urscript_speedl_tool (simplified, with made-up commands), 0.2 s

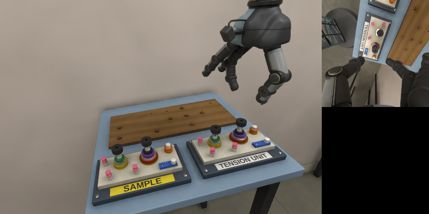R 200 192 398, -1 100 1, -43 -1 90, 59, tips 0 -42 176, 30 124 158, 0 40 178, -30 125 157. Base. Camera 382, -4 50 87, 100 8 0

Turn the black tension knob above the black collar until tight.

speedl(in_tool([0.001, 0.000, -0.025, 0.00, 0.00, 0.00]), a=5)
rq_move(156)
set_thumb([0.000, 0.000, 0.000])
set_index([0.000, 0.000, 0.000])
set_middle([0.000, 0.000, 0.000])
set_ring([0.000, 0.000, 0.000])
set_base([0.000, 0.000, 0.00])
